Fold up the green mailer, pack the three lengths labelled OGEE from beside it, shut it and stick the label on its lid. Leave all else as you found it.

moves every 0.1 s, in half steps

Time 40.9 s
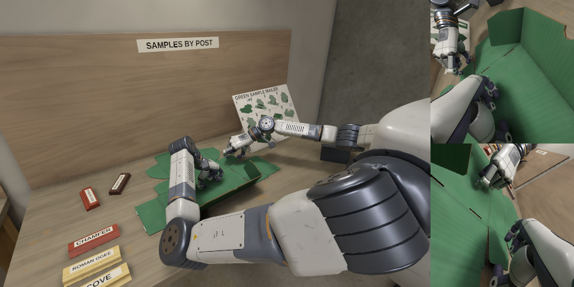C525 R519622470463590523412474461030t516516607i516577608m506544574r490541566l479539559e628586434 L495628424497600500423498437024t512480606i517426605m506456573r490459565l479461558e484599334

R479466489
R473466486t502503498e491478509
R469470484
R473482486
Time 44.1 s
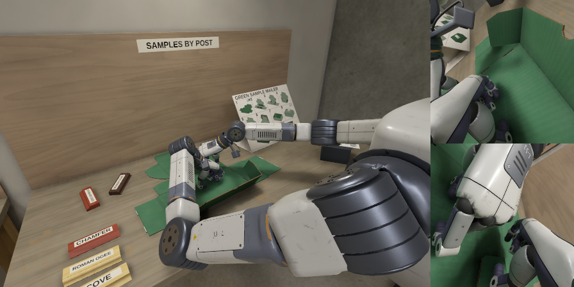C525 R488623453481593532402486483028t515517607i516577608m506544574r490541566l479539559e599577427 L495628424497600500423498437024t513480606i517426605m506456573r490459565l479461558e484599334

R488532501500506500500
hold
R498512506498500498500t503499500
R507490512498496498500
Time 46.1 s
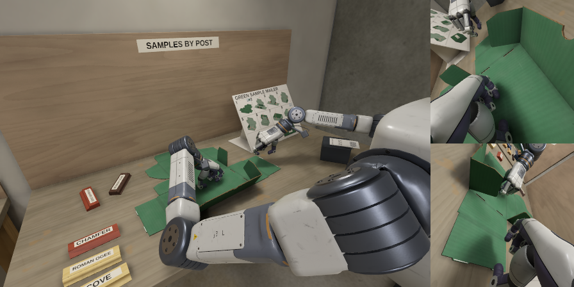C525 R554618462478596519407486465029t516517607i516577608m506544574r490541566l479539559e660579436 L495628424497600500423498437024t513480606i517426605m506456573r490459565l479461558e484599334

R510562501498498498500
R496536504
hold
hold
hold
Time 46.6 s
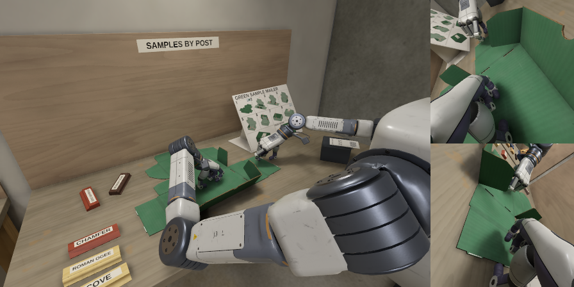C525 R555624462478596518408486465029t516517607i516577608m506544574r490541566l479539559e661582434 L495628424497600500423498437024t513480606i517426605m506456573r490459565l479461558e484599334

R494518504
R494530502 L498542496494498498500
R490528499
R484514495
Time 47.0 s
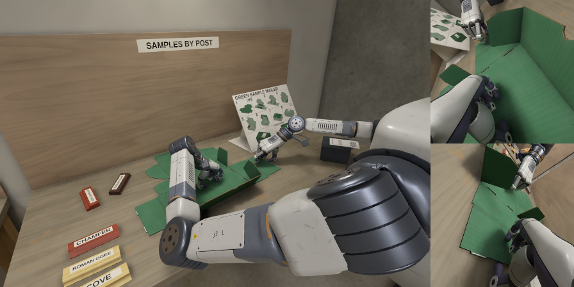C525 R555626462479596518407486465028t516517606i516577608m506544574r490541566l479539559e661583434 L495628424497600499423497436024t512480606i517426605m506456573r490459565l479461558e484599334

R480512493 L498542496496500498500
R480510493
hold
R488508497498498502500
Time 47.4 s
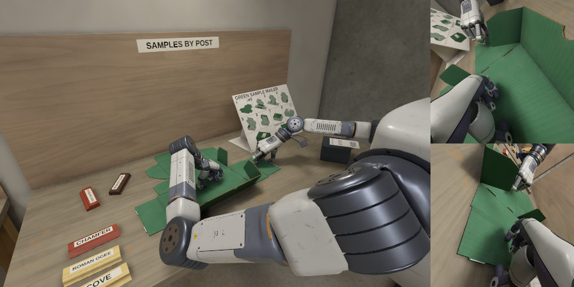C525 R553626461479596518407487465030t515516607i516577608m506544574r490541566l479539559e659583434 L495628424496600500423497436024t512481606i517426605m506456573r490459565l479461558e484599334

R490504499493496514500t502501500
R492498499488492527500
R494492498486492533500t502503499
R494488498488492533500
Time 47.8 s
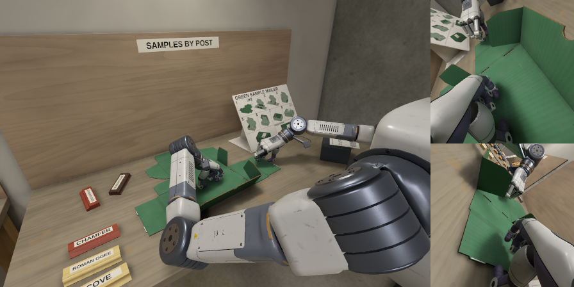C525 R553625460464592512412471462031t515515608i516577608m506544574r490541566l479539559e662586432 L495628424496600500423497436024t513481606i517426605m506456573r490459565l479461558e484599334

R490480497491494523500
R488474495t502504498
R482468493
R477466489e495480512
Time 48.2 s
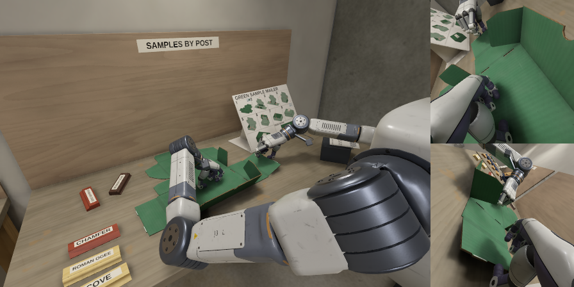C525 R552619460457590509415463461029t516517607i516577608m506544574r490541566l479539559e663588431 L495628424496600500423497436024t513481606i517426605m506456573r490459565l479461558e484599334

R471464486t502503499
R469468482
R473482486498500500500
hold
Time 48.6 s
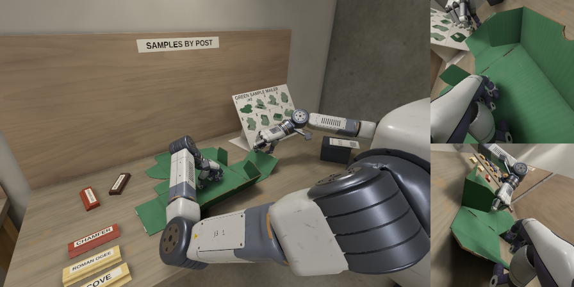C525 R549612458457590510415464461027t516518606i516577608m506544574r490541566l479539559e662584433 L495628424496600500423497436024t512481606i517426605m506456573r490459565l479461558e484599334

hold
hold
R475498488t502501500
R469490484t502500500
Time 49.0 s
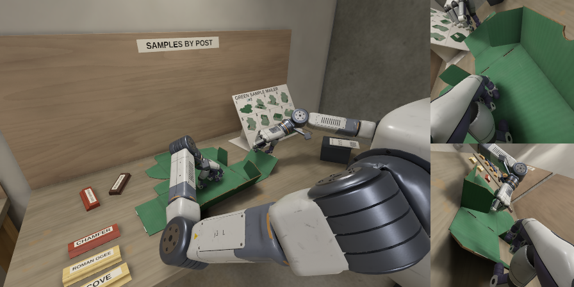C525 R548611457457590509415463461027t516518606i516577608m506544574r490541566l479539559e662584433 L495628424496600500423497436024t512481606i517426605m506456573r490459565l479461558e484599334

R484498499500502494500
R512524525503504488500
R533558540505504482500
R539580542507504482500t501499500
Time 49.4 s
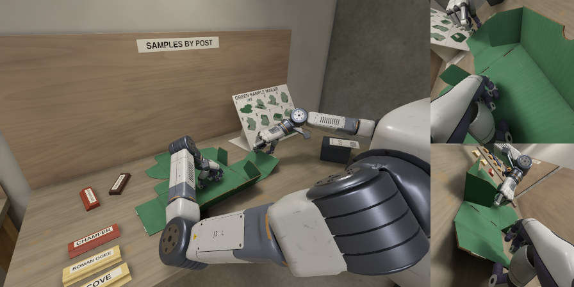C525 R552616460465593512412471462027t518518606i516577608m506544574r490541566l479539559e662583434 L495628424497600500423497436024t513480606i517426605m506456573r490459565l479461558e484599334

R524580527507506480500t500499500
R503562512507506480500t499499500
R480538495507504482500t498499500
R467516486503504488500
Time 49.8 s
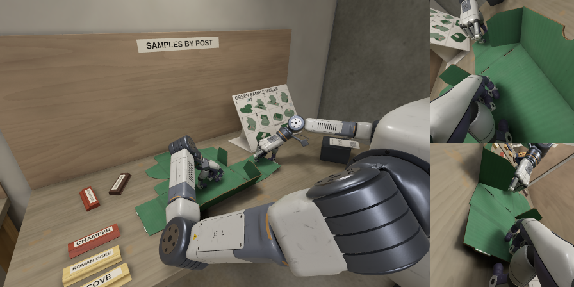C525 R553626462476596517408484464028t517517606i516577607m506544574r490541566l479539559e660584434 L495628424497600500423497436024t513480606i517426605m506456573r490459565l479461558e484599334

R463482480496502504500e488494505
R465448482489502521500e504496502
R469416484488500531500e514496499
R467402482486500533500e510498499
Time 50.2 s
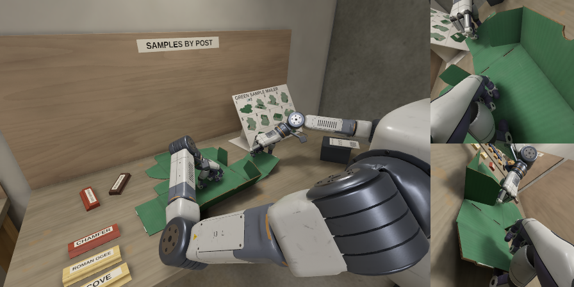C525 R547615457464593513411470466029t516517607i516577608m506544574r490541566l479539559e660583434 L495628424497600500423497436024t513480606i517426605m506456573r490459565l479461558e484599334

R465410480488500529500
R463432480491500521500
R463446480493500516500
R463452482493500514500
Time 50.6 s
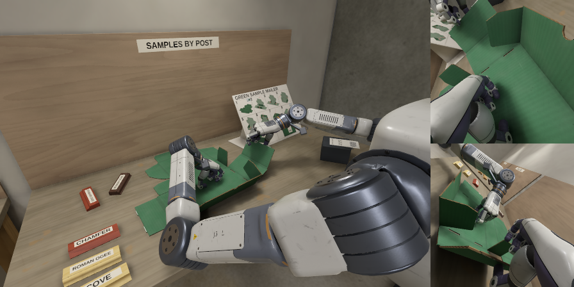C525 R540600453451587508416456468029t516517607i516577608m506544574r490541566l479539559e659583435 L495628424497600500423497436024t513480606i517426605m506456573r490459565l479461558e484599334

R461458480493500512500
R456464477495500512500
R454468473495500512500
R450470471495500512500t500501500
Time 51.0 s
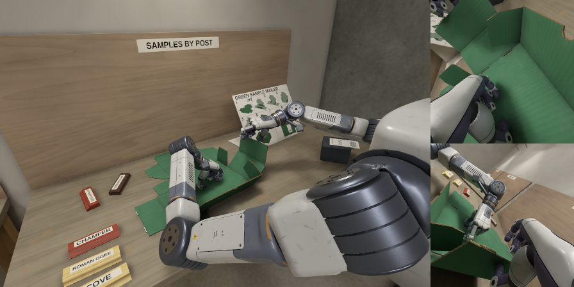C525 R533592447444583505420448470029t516517607i516577608m506544574r490541566l479539559e655583435 L495628424497600500423497436024t513480606i517426605m506456573r490459565l479461558e484599334

R433468458493500512500e456498505
R414472445495500512500e440498506
R404484438497500508500e428498505
R404502438e422502501
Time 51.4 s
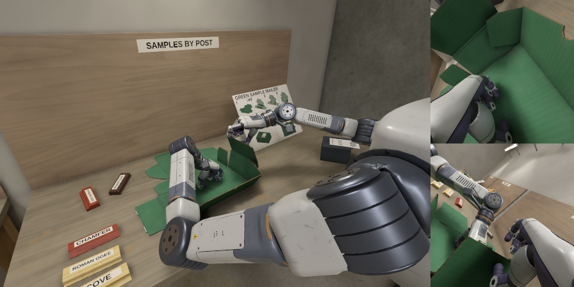C525 R517587437438579503424442471028t516517607i516577608m506544574r490541566l479539559e645583436 L495628424497600500423497436024t513480606i517426605m506456573r490459565l479461558e484599334

R410516444e424502497
R421524451e433504492 L498538496496498498500
R459510479500498494500 L496518498498490498500
R496490506501496486500t501499500 L494492500500482498500
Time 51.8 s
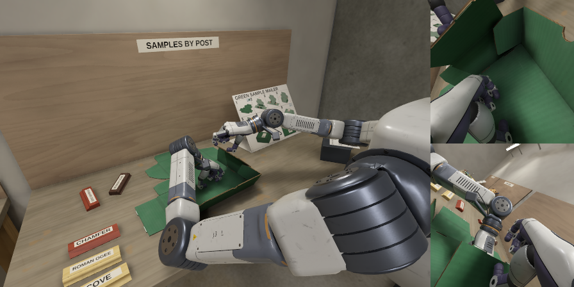C525 R506589429440580502423443470028t516517607i516577608m506544574r490541566l479539559e632583436 L495628424497600499425497434024t513481606i518426605m506456573r490459565l479461558e484599334

R528462530500494476500 L490452501502470498500
R538448534502492470500 L484414497506462498500i499498502
R534452524502492468500 L471396482508456497500t500501500i499499500m500500502r500500501l500500501
R523478509504492466500t499500500 L453406461510456497500
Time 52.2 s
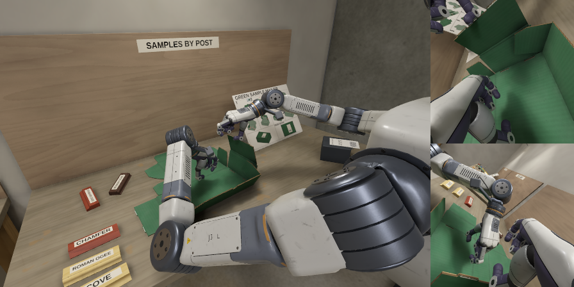C525 R513581434456590500416459466029t517517607i516577608m506544574r490541566l479539559e632572440 L491613422498600502443501418028t516483607i516423608m506457574r490459566l479461559e481597330

R503520492504492466500 L442422446510456497500m500500501
R491552483504490466500 L442436434508456495500
R484574473502490466500 L457460421508456495500
R484578471502492466500 L476482407508458497500
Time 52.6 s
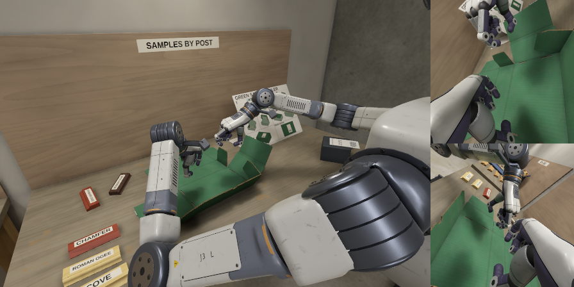C525 R512591431477597499411479460029t516517607i516577608m506544574r490541566l479539559e624568440 L481602409499600508469507405028t516483607i516423607m506456574r490459566l479461559e475596316

R484582469504492466500 L497504396508458497500
R484584471504492468500e443498482 L507514391508458497500e513520367
R486586475502492472500 L511524389506458498500e523516362
R489588481503494478500 L511524387506458498500e533510360
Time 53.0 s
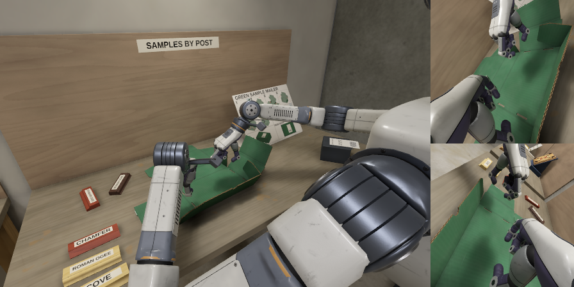C525 R510607425497600500411498455029t516517607i516577608m506544574r490541566l479539559e613568436 L481604389498599513497513401028t516483607i516423607m506456574r490459566l479461559e476599291

R495594488 L511524389508458497500e545504361
R498594496 L509528397508458497500e560512374
R500582500 L500548434506466498500
R500566502 L490566477502476498500
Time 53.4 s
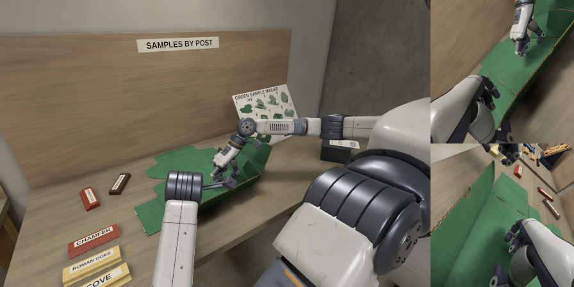C525 R509623424501600501411501455029t516517607i516577608m506544574r490541566l479539559e610575433 L482610372495598517522518404028t516483607i516423607m506456574r490459566l479461559e486602267

R500546500 L481570515500488498500
R500534500 L482558533
R500524500 L488534527
R500530500 L495516512
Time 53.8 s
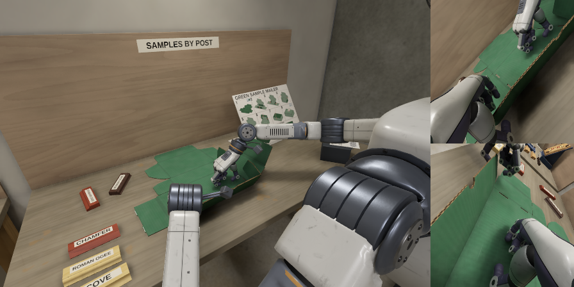C525 R509627424500600501411500455028t516517606i516577607m506544574r490541566l479539559e611578432 L480619377495598517525517405028t516483607i516423607m506456574r490459566l479461559e490606269

R500530500 L496506504
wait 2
Rt501500500i500501502
hold
R500530500
hold
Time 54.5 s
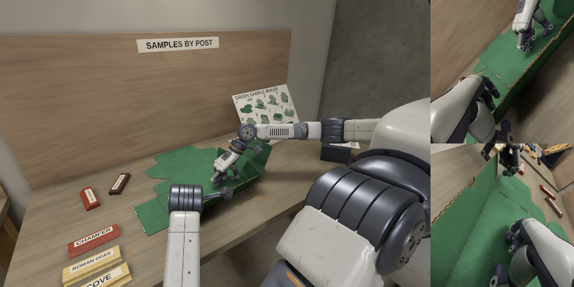C525 R509627424500600501411500455028t516517606i516577607m506544574r490541566l479539559e610578432 L480620377495598517525518405028t516483607i516423607m506456574r490459566l479461559e490607269

L492504505
Ri499501503 L490504505
hold
hold
Ri499502503
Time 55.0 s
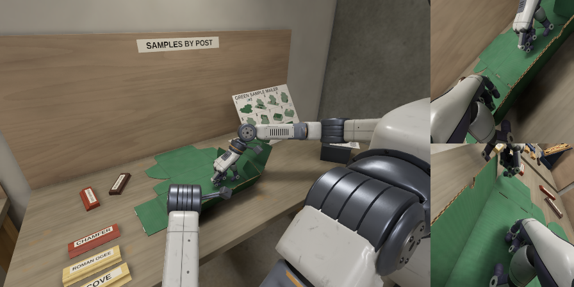C525 R509627424499600501411500455028t516517606i516576607m506544574r490541566l479539559e610578432 L479620377495598517525518405028t516483607i516423607m506456574r490459566l479461559e490607269

Rt501500501
L492502507
Ri499503503 L481492517
L470484532500504498500
L465478546500516500500
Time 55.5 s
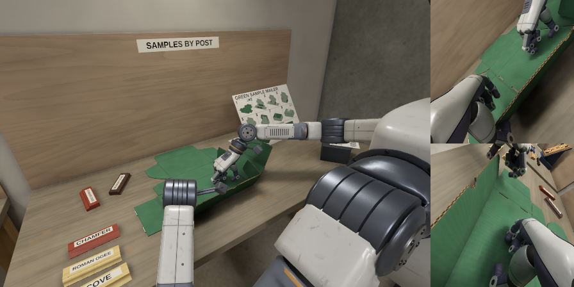C525 R509627424499600501411500455028t516517607i516576607m506544574r490541566l479539559e610578432 L476617380496598517523518404028t516483607i516423607m506456574r490459566l479461559e488606272

Rt500499500 L468478556500528500500
L478480564500536500500
Ri499503503 L490484567500540498500
L506486566500542498500
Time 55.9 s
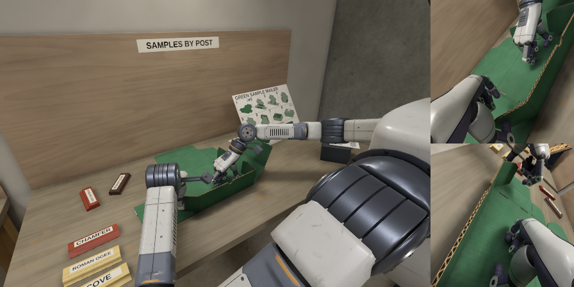C525 R509627424499600501411500455028t516517607i516576607m506544574r490541566l479539559e610578432 L474613391500599517500517401029t516484607i516423607m506456574r490459566l479461559e480602283

Ri499504504 L520488563500542500500
L536490560500542500500
Ri499505504 L548496555500542500500
L555506551500544498500t500499499
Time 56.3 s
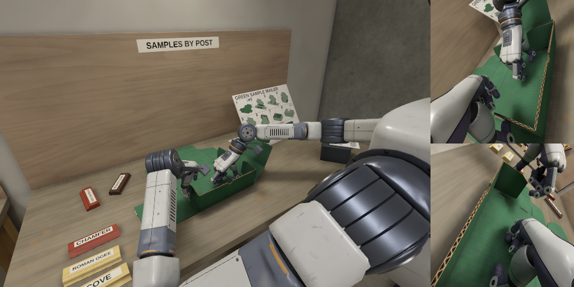C525 R509627424499600501411500455028t516517607i516576607m506544574r490541566l479539559e610578432 L481611402504598517473517405029t516484607i516423607m506456574r490459566l479461559e477601297

L561520544500544498500
Ri499506503 L566532532500542498500
Rt501500500i498506503 L571540519500540500500t501500500
L570540501500540500500
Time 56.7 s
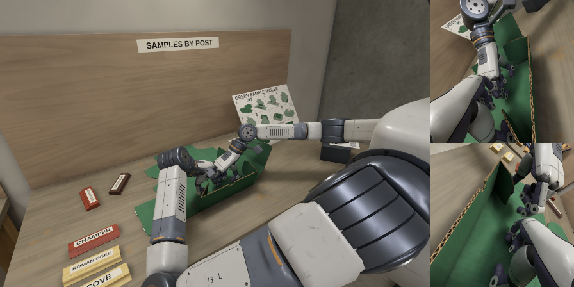C525 R509627424499600501411500455028t516517606i516576607m506544574r490541566l479539559e611578432 L495616406509598515448517416027t516483606i516424607m506456574r490459566l479461559e479604306

Rt501500501i498507504 L561538488500536500500e518520505
L547530481498530498500
L529520482498520498500
L511510489
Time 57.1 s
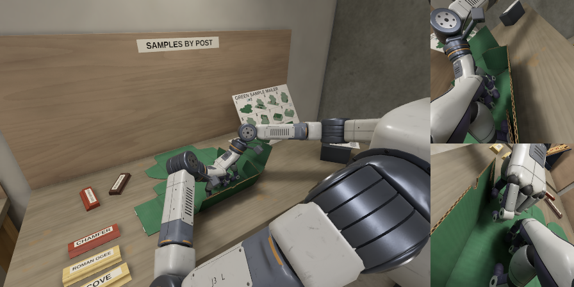C525 R509627424499600501411499455028t516517607i516577607m506544574r490541566l479539559e611578432 L504620403511599513434517427028t516483606i516423607m506456574r490459566l479461559e482606306

L498504498500504500500
L478490505502500502500
L459470513504498504500t501501500
Ri498507504 L439446514507496508500
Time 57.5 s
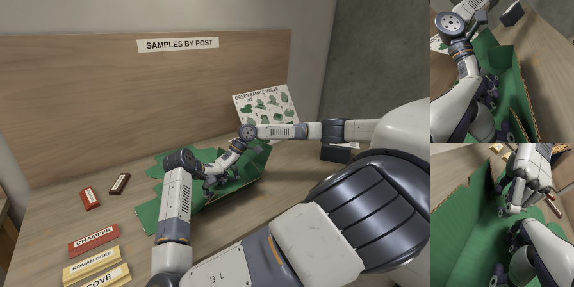C525 R509627424499600501411499455028t516517607i516577607m506544574r490541566l479539559e611578432 L500617403510598515433517428028t516483607i516423607m506456574r490459566l479461559e480605306

Rt500499501 L429428513507496510500
L430414503507498512500
L432414496507498512500
L420432495509496511500
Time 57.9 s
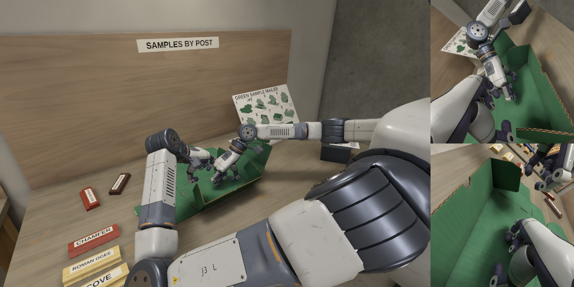C525 R509627424499600501411499455028t516517607i516577607m506544574r490541566l479539559e611578432 L487601404502598520433516427028t516483607i516423607m506456574r490459566l479461559e475597309

Ri498508504 L402458500509496511500
L390490509509496511500
Rt500498500 L387514519507496512500
L392538531507496512500
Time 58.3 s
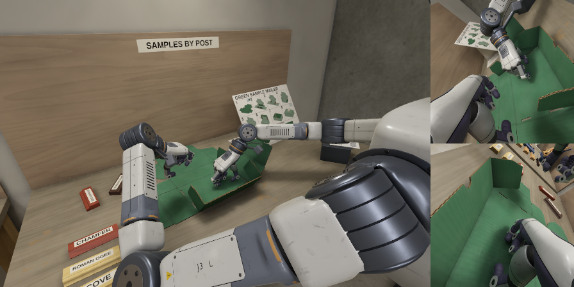C525 R509627424499600501411499455028t516517607i516576607m506544574r490541566l479539559e611578432 L468598406494597525434515426028t516483607i516423607m506456574r490459566l479461559e472592309

Rt501498500 L400552541507496512500
L409562546509498511500
Ri498509504 L417570549509498511500
L425580545507496512500
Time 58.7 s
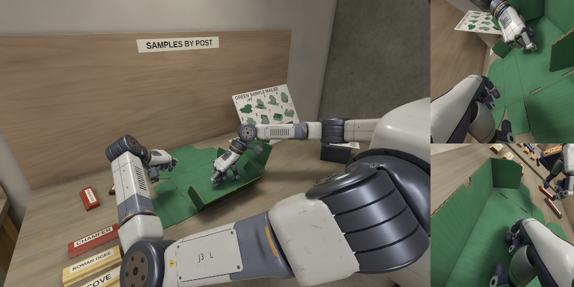C525 R509627424499600501411499455028t516517606i516576607m506544574r490541566l479539559e611578432 L451609414487594531434515426028t516483607i516423607m506456574r490459566l479461559e472592315

L436586540507496510500
L462582525
Ri498510504 L481570513
Rt501498501 L494544504500500502500
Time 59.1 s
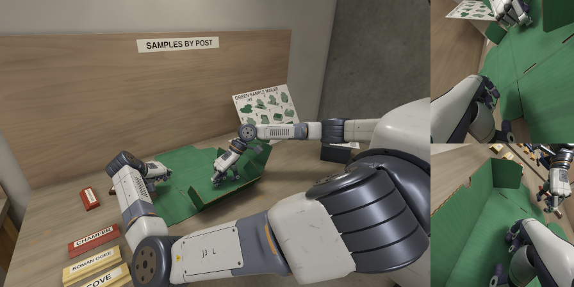C525 R509627424499600501411499455028t516517606i516576607m506544574r490541566l479539559e611578432 L445623418483593533434514426028t516483607i516423607m506456574r490459566l479461559e475595320

L496522502
hold
hold
hold
Ri498511504
hold
Rt501498500 L496506504
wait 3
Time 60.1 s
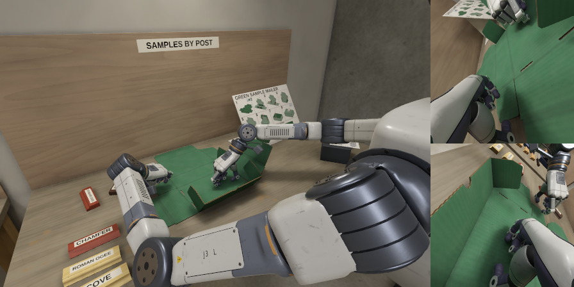C525 R509627424499600501411499455028t516517606i516576607m506544574r490541566l479539559e611578432 L445624418483593533434514426028t516483607i516423607m506456574r490459566l479461559e476596320

R500536500i498512504 L496520504
R500540500 L498530504
L505530508
L507516512
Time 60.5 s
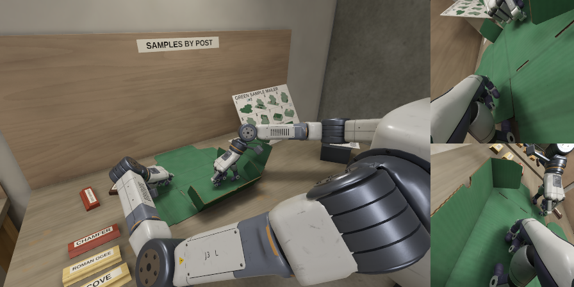C525 R509627424498600501411499455028t516517606i516577607m506544574r490541566l479539559e611578432 L446626419482593533434514426028t516483607i516423607m506456574r490459566l479461559e476597320

L509510513
L505510512
R500540500i498512504 L503508510t500499500
Ri498513504 L503506510502502496500
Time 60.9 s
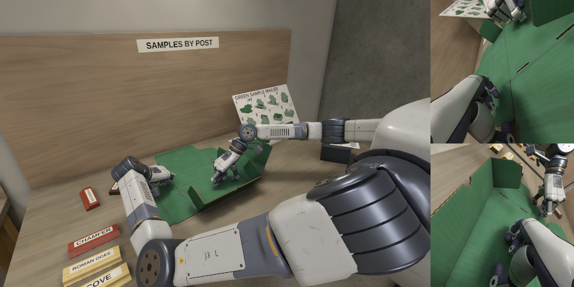C525 R509627424498600501411499455028t516517606i516576607m506544574r490541566l479539559e611578432 L447626419482593533434513426030t515485607i516423607m506456574r490459566l479461559e477597320

L501502508511506489500
L500498506519508483500t501497499
L500494506517508485500
Rt502497501 L501490508509504491500t501496498
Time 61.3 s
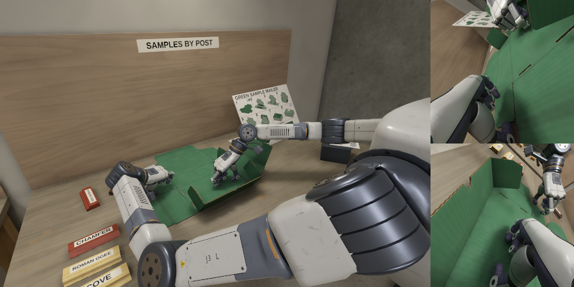C525 R509627424499600501411499455028t516517606i516576607m506544574r490541566l479539559e611578432 L447625419491591541433525430030t516485608i516423607m506456574r490459566l479461559e477598320

R500540500498500496500 L503484510
L507478512t501495497
L511472515
Ri498512504 L515468519
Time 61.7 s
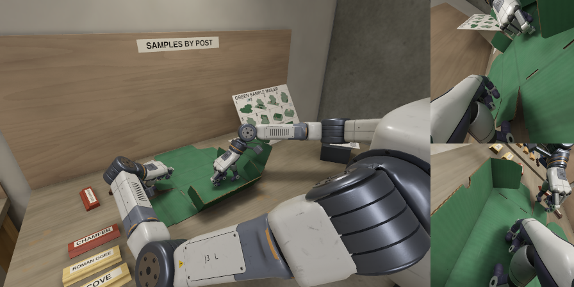C525 R509627424499600501411499455030t516517607i516578607m506544574r490541566l479539559e611578432 L447619419491590542433526431028t515483607i516423607m506456574r490459566l479461559e477597319

L522468525
Ri498511505 L524472527t502497498
L520486523
hold
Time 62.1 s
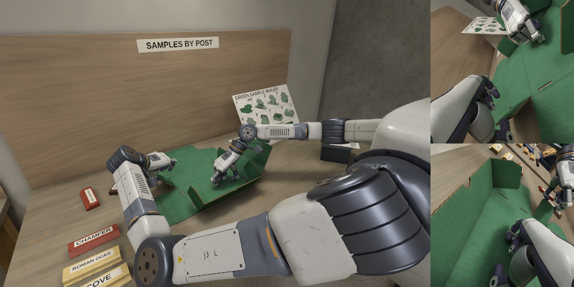C525 R509627424498600501411499455030t516517607i516578608m506544574r490541566l479539559e611578432 L451612422491590542433526431025t515480605i516423607m506456574r490459566l479461559e476595321

hold
Ri498510504 Lt503501500
Rt501499501i499506503
Rt500503500i500499501m500500499r500500499l500500499 L507510516t503502500
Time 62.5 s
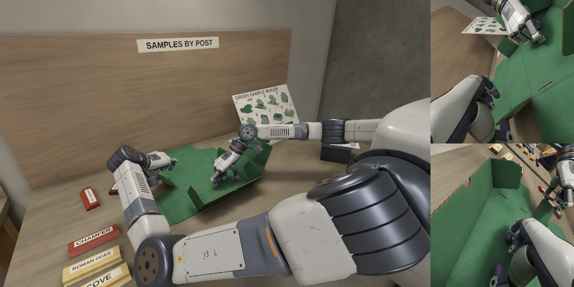C525 R509627424498600501411499455029t516517607i516578608m506544574r490541566l479539559e611578432 L451612422491590542433526431026t515481606i516423607m506456574r490459566l479461559e476595321

Rt501506499i501495499m500500497r500500497l500500497 L518500527t503502500
Rt501505499l501500497 L510500523t503502500
Rt500503500i500496500m500500497r500500497 L484516505496500500500
Rt501500501m500500497r500500497l500500498 L457548487492498503500t502502500
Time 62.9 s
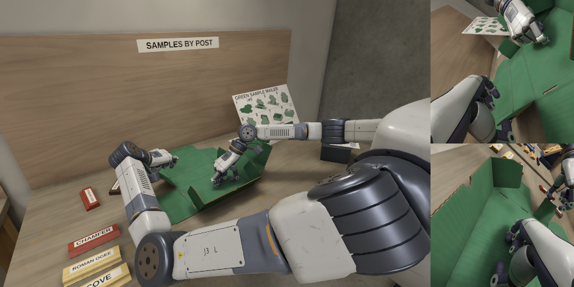C525 R509627424499600501411500455025t515520605i516575606m506544571r490540562l479539556e610578432 L451611423490591541432524430028t518483606i516423607m506456574r490459566l479461559e476594322

Ri500500501m500500497 L446578477490496505500
Rt501499501r499501499l500501499 L455584481490494507500t500501500
Rm500500501l500501501 L475570492490496507500t498500500
Rt500498501i499501502r500500501l500500501 L498548506492496507500
